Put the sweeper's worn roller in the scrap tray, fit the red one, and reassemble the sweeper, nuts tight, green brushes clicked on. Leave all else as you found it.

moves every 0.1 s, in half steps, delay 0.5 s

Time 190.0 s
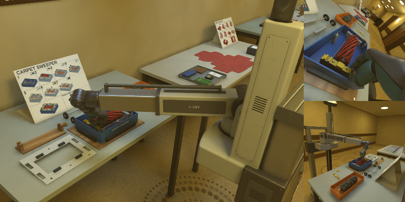C529 R447711561499600501569500573012t515533622i523560622m506561622r492529564l483531556e455657534

Rr500500499l499500500
Rt500499499i500501500m500501499r500500499l500500501
Rt500499500m500501500l501500500
Rt500497500i500503500m500503500
Ri500504500r500500502l500500502
Ri500504500r500501505l500500504
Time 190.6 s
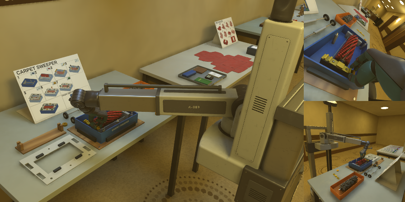C529 R447711561499600501569500573015t515532622i523561623m507562623r492529565l482531556e456657534

Rr499501506
hold
Rr500500504l500500506
Rt500498500
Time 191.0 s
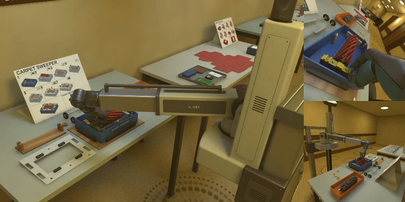C529 R447711561499600501569500573019t515530622i523564623m507565622r492529565l482531557e456657534

Rl500500502
Rt500498501l500501501
Rt500498501
hold
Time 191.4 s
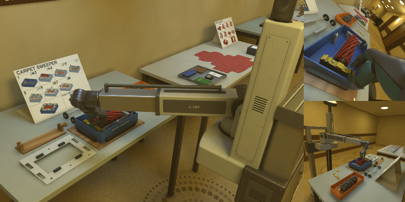C529 R447711561499600501569500573021t515530621i523566623m507566622r491530570l482531560e456657534

R502500501t500497501
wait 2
R500498503
R500494503
R500490503
R499486502
R500480503t500501499r500501502l500500502
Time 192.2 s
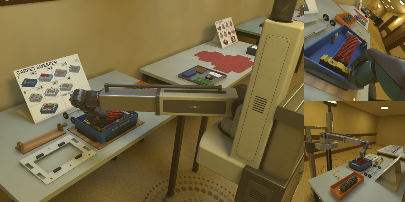C529 R447711561499600501569500573022t516529622i523566623m507566622r492530573l482532565e456657534

R502476501m500501500r500501503l500500504
R502470501l500500504
R500468503m500501501r499501503l500501504
R500478503
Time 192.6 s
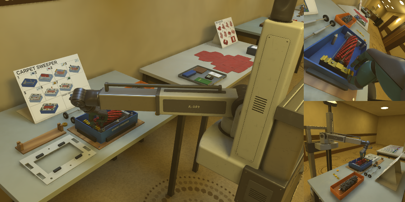C529 R447708561499600501569500573024t515527623i523566623m507566622r492530573l482532565e456656534

hold
hold
hold
R510500519500484500500t500499500i500501500m500501499
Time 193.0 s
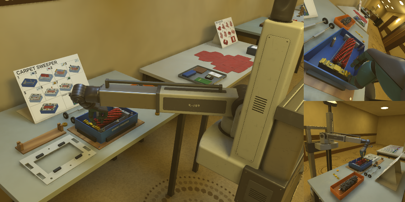C529 R447703561499600501569500573023t515528622i523566623m507567622r492531576l482532569e456650534

R520498538500464500500
R531498556500444500500m500501500
R537498567500432500500
R541498572502428501500
R542498574502426501500
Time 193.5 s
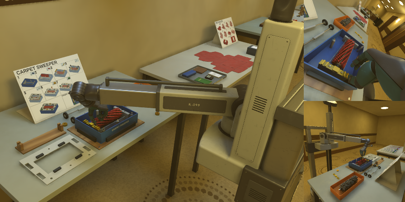C529 R447702561499600501568500573023t515528622i523566623m507567623r491532578l481532570e458650534

R541498572502426501500
R541496575502424501500
R541496575502424501500
R541498575500426500500
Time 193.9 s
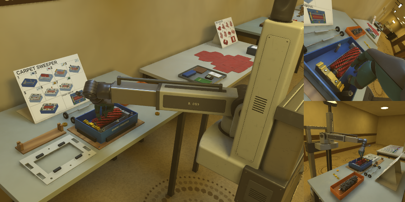C529 R455701576499600500524501597025t515527622i523567623m507568623r491532578l481532570e477649542

R541498572500426500500
R541498575502426501500
R541498575500426503500
R542498576500426503500
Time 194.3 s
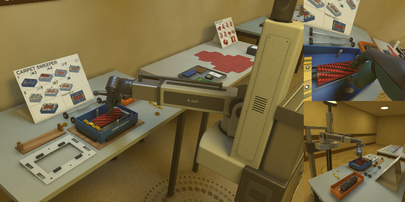C529 R463701589499600499476501597025t515527622i523567623m507568623r491532578l481532570e499649556

R539496577502426501500
R538496575502426501500
R539498574500426500500
R539498574500426500500
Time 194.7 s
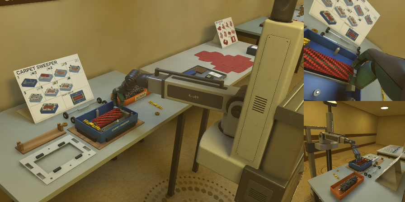C529 R471701604501600499429501570025t515527622i523567623m507568623r491532578l481532570e516648577

R539498574500424500500
R539500571500426500500
R539502571500426500500
R536504566498426499500
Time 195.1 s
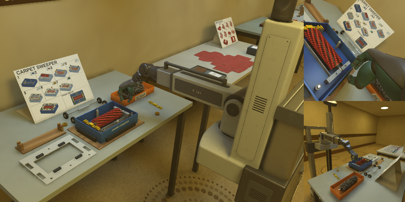C529 R480700620500600500403500523025t515527622i523567623m507568623r491532578l481532570e525648602

R528508553500424497500
R521516542501430498500
R523544544500454497500
R523572544500478497500
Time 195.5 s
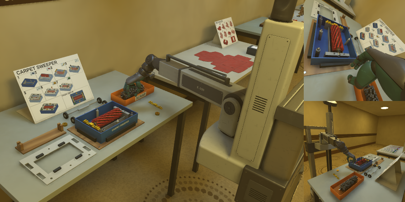C529 R488700635499600500405499468025t515527622i523567623m507568623r491532578l481532570e527648630

R515578529
R506570511
R502540501
R500514500
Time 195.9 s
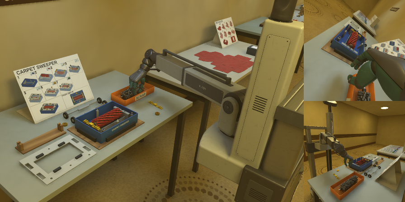C529 R495704648499600500435499424025t515527622i523567623m507568623r491532578l481532570e523652649

hold
hold
R518500516500504500500
R542500531500508500500
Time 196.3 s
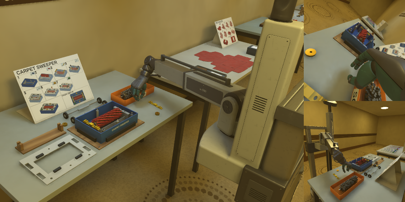C529 R497718651500600500438499422025t515527622i523567623m507568623r491532578l481532570e523664654

R560500544500510500500
R567500548500512500500
R561500545500512500500
R551502536501508498500
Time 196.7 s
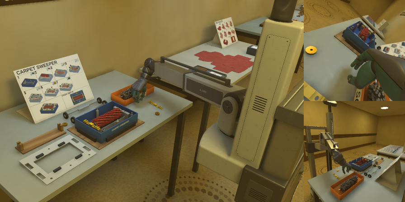C529 R500718654500600500436500423025t515527622i523567623m507568623r491532578l481532570e525664654

R527502521500504497500
R508500507
hold
hold
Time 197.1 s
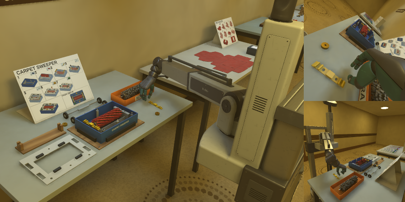C529 R512718662499600500431499428025t515527622i523567623m507568623r491532578l481532570e538664662

hold
R498522499502500501500
R498542499
R497540500
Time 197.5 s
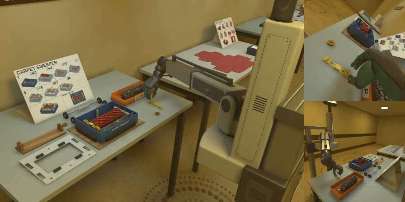C529 R516718664500600500429500429025t515527622i523567623m507568623r491532578l481532570e541664664

R497524500
hold
R500504500
Rt500501500i500499500m500498500
Rt500505500i500496500m500495500
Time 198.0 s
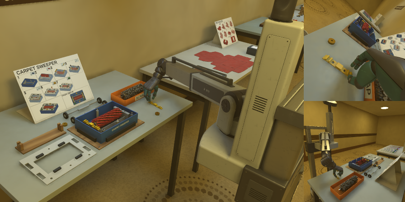C529 R515725664500600500429500429025t515527622i523567623m507568623r491532578l481532570e541670663

Rt500508500i500493499m500495500
Rt500504500i500496500m500495500
Rt500503500i500497500m500495500
Rt500501499i500501500m500499499
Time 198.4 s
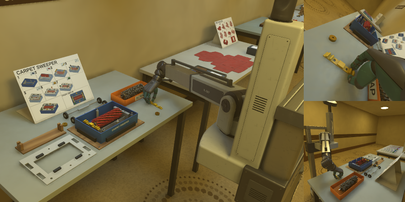C529 R515726664500600500429500429025t515527622i523567623m507568623r491532578l481532570e541671663

Rt501507497i500499499m499497498r500499498l501500499
Rt501512496i499496499m499495498r500499496l502499496
Rt501512496m499494498
Ri499495499r500499496l502500496
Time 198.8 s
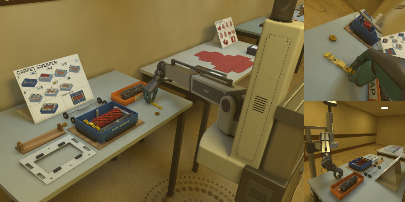C529 R515726664500600500429500429015t515532622i524562623m507562623r491532578l481532570e541671663

Ri499494499m500493497r500499496l502500496
Rt500510497r500499496l501499496
Rr500499496l501499496
R500498500r500499496l500499496
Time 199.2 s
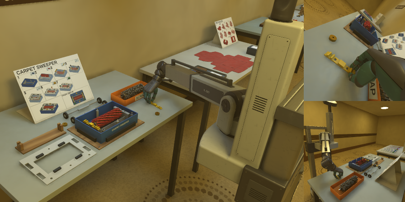C529 R515726664500600500429500429012t516535621i523562623m506562623r491531576l482532567e541671663

R500494500t501511496r500499496
R499490502t501512496r500499496l500500498
R499484502r500500496l501501498
R500478500
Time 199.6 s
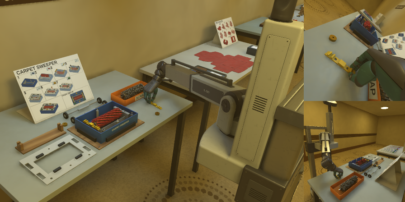C529 R515726664500600500429500429012t515535621i523561623m506561623r491530572l483531562e541671663

R500472500r500500496
R500470500
R498480499
hold
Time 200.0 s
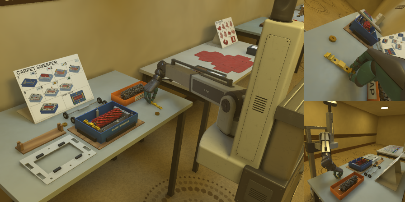C529 R515725664500600500429500429012t515534621i523561623m506561622r492528568l483530558e541669663

R499500502
hold
R499496502
R500476500
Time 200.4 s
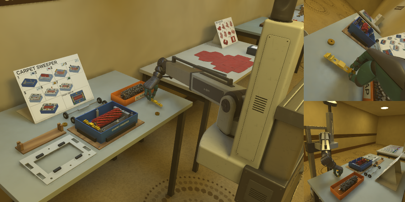C529 R515719664500600500429500429012t515534621i523561623m506561622r492528565l484531556e541665663

R497452497
R486432488
R473422476502500501500
R449436455503496503500
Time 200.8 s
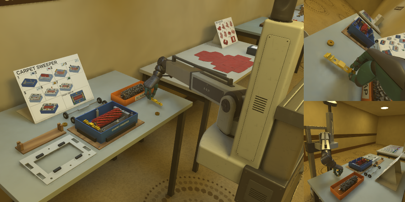C529 R515719664500600500429500429012t515534621i523561623m506561622r492528565l484531556e541664663

R429460436502494501500
R418482426502494501500
R415496424503494503500
R412500421502494501500
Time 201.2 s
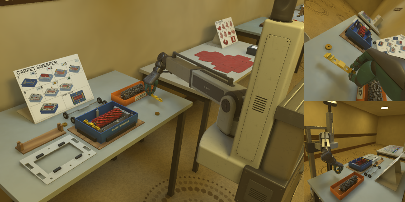C529 R513707663499600501429500429012t515534621i523561623m506561622r492528565l484531556e539653660

R414500422500494503500
R412500421499494502500
R411500423499494502500
R412502424497494500500
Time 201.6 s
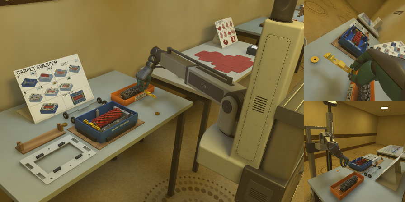C529 R496700647498600503433501426012t515534621i523561623m506561622r492528565l484531556e525648646

R420506430496494499500
R446522453494496495500
R470536477494498495500
R490532494495500496500
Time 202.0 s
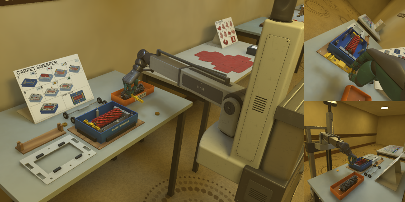C529 R479700632498600503436501424012t515534621i523561623m506561622r492528565l484531556e508648632

R498518499
R502506501t500511496i500496499m500494498l500500501
hold
hold
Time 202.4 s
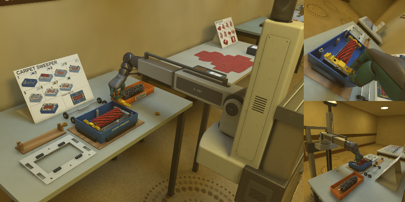C529 R465703619501600501438501421012t515534621i523561623m506561622r492528565l484531556e495652624

R502500501
R502502501503500500500
R502504501
R502506501
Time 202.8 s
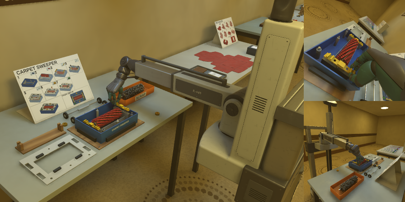C529 R464706618502600499438500421012t515534621i523561623m507561623r492528565l483531556e494654624

R502508501
R502510501
R499510502
R499508502
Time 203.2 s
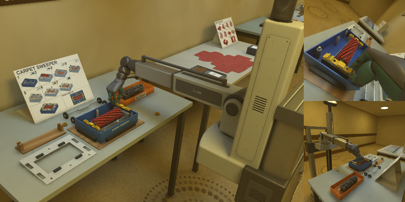C529 R464707618502600500438501421012t514534621i523561623m507562623r492528565l483531556e495654624

R500508500
R502508501
hold
R500502503
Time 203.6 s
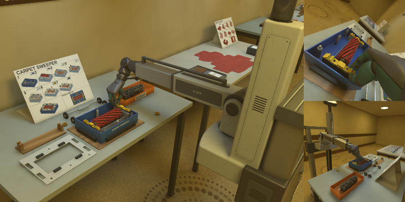C529 R465709618502600500438502421012t514534621i523561623m507562623r492528565l483531556e495656624

hold
hold
hold
R500500500500502500500
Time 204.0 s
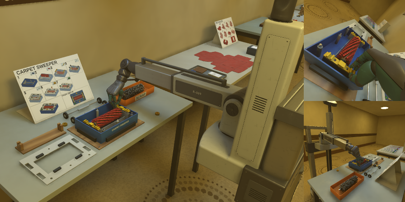C529 R465710618502600500438501421012t515535621i523561623m507562623r492528565l483531556e495657624

hold
R502500501500502500500t502511496m499493497
hold
hold
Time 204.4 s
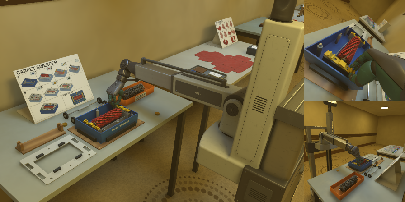C529 R464710618502600500438501421012t515535621i523561623m507562623r492528565l483531556e495657624

R499500502
hold
hold
R500500500t500509497i500497499m500496498
